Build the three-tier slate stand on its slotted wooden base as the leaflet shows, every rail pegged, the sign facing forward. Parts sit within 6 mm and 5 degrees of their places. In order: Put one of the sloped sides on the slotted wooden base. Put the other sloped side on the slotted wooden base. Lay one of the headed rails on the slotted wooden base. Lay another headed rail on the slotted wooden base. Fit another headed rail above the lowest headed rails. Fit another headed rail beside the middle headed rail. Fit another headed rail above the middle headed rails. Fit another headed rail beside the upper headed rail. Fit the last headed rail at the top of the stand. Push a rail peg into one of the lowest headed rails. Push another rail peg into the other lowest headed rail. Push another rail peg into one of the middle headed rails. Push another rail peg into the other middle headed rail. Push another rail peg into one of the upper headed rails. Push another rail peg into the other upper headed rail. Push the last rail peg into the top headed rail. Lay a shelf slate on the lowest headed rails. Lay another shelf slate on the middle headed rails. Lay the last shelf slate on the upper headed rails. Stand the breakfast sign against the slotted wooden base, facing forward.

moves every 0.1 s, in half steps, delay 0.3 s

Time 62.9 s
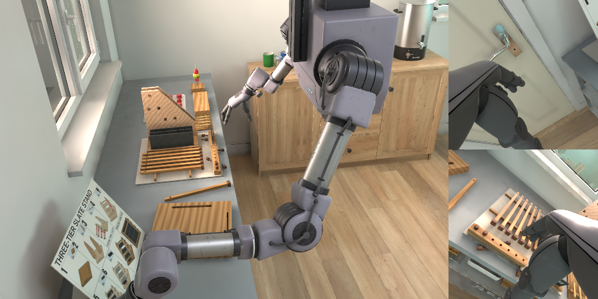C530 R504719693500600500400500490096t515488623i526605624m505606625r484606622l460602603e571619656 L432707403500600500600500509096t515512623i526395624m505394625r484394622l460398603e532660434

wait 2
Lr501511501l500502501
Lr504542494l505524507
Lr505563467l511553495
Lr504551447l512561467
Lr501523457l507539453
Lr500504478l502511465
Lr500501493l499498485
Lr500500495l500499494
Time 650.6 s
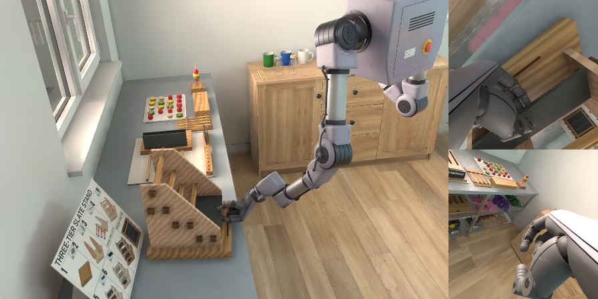C530 R628678708497600507442493581010t515529608i522563610m505544574r489540566l473538559e671678627 L484750564400500498500400506017t515469624i522437625m505437625r489460566l473462559e575673531

L517492500
hold
hold
hold
hold
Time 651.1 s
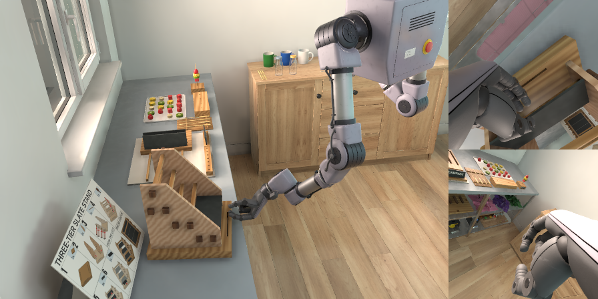C530 R628678708497600507442493581010t515529608i522563610m505544574r489540566l473538559e671678627 L494748564400500498500400506017t515469624i522437625m505438625r489460566l473462559e583671528

hold
L502500501
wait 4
Rt500498504i500505506m500500505
Rt499487513i501518515m500505523
Rt499471516i503533515m500528544
Rt500464510i503532508m500552544
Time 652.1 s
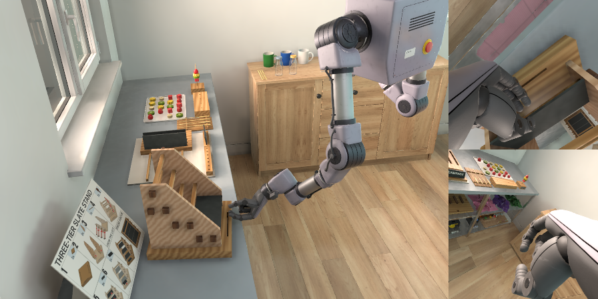C530 R628678708497600507442493581010t515529608i522563610m505544574r489540566l473538559e671678627 L494748564400500498500400506017t515469624i522437625m505438625r489460566l473462559e583671528

Ri502523500m500555527
Rm500538507
Rt500494499m500517500
hold
hold
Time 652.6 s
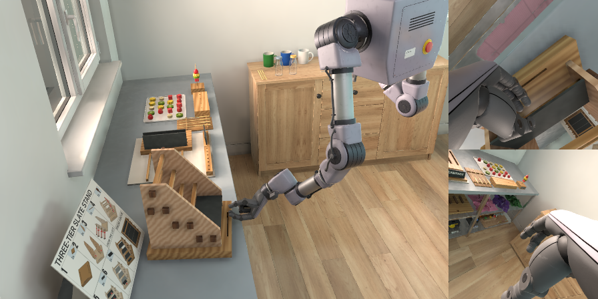C530 R628678708497600507442493581087t515493624i526602625m505589625r489540566l473538559e671678627 L494748564400500498500400506017t515469624i522437625m505438625r489460566l473462559e583671528

hold
R504518512500512500500t500507502i500497501m500497500 L504488512508492497500
R510538525498526499500t500511502i499494501m500494500 L507474526518484492500
R513552533497536501500t500513501i499491501m500491500 L510464536526478488500
R514554535497538501500t500512500i499490500m500490500 L512462537527476487500
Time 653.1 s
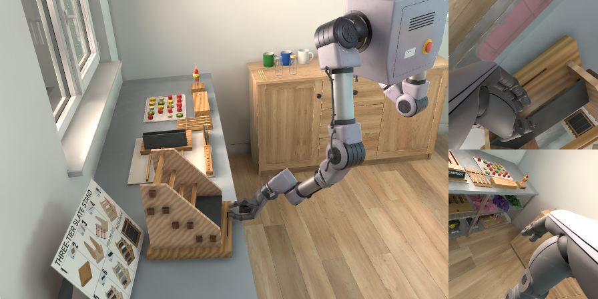C530 R628678708497600507443493582096t515488623i526605625m505606625r489540566l473538559e671678627 L494748564400500497500400505017t515469624i522437625m505438625r489460566l473462559e583671528

R514556535498538499500t500509500i499490500m500489500 L512462537526476488500
R515556538500540500500t500509500i499490500m500489500 L510460540526474488500
R514556537500540500500t500510500i499490500m500489500 L508458540527474487500
R514558537498540499500t500511500i499490500m500489500 L509458538528474487500
R514556537498540499500t500510500i499490500m500489500 L510460536526476488500
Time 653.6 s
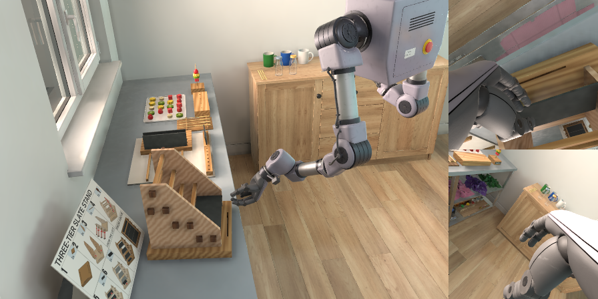C530 R631690716499600505469495595073t515504625i525592626m505593625r489540566l473538559e671678625 L497740572403512481491402484017t515469624i522437625m505438625r489460566l473462559e588672530

R515556538500540500500t500509500i499490500m500489500 L509458538526476488500
R514554537500538500500t500509500i499489500m500489500 L509460538526476488500
R514554535498538499500t500510500i499489500m500489500 L510460536528474487500
R516556536497540501500t500510500i499493500 L507460537528474487500
R515556538497540501500t500504500i499493500m500495500 L507460537526474488500
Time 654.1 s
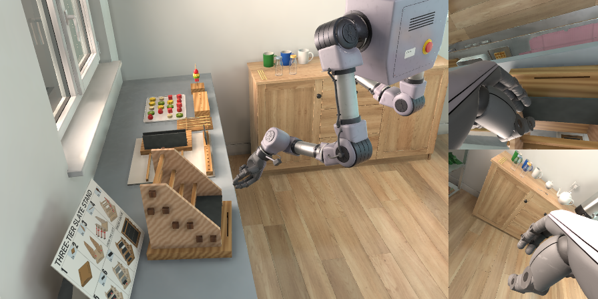C530 R636707727500600504509496600039t515520625i523575626m505574625r489540566l473538559e669678629 L500728582413532463487412455017t515469624i522437625m505438625r489460566l473462559e591673536

R514554537498538499500i500497499m500499499 L509460533526476488500
R514554537498538499500t501505498i500495499m500496499r500500499l500500499 L508458535528476487500
R511548532500534500500t500502500i500499500m500498500r500500499l500500501 L509460533527476487500
R512540526500530500500t500503499i500498500m500499500l500500501 L508460535527474487500
R507524515500518500500t500505499i500497499m500499499r500500498l500500499 L508460535527474487500
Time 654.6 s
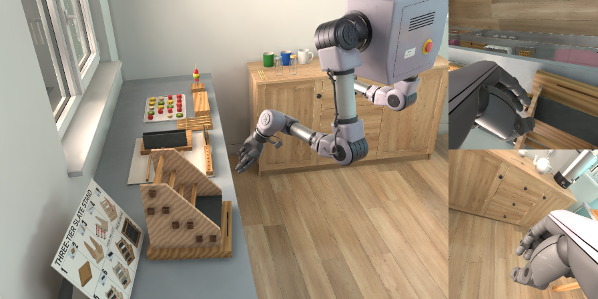C530 R640722737500600501543499590020t515529625i522563625m505565625r489540566l473538559e665677639 L503718591427551455491428432017t515469624i522437625m505438625r489460566l473462559e589675542

Rt500499500i500501500m500499500r500500501l500500499 L506460534527474487500
Rm500500501r500500501 L509460531527476487500
Rt500497501i500502501l500500501 L509460533526476488500
R500500500 L509460533528474487500
L508460535528474487500
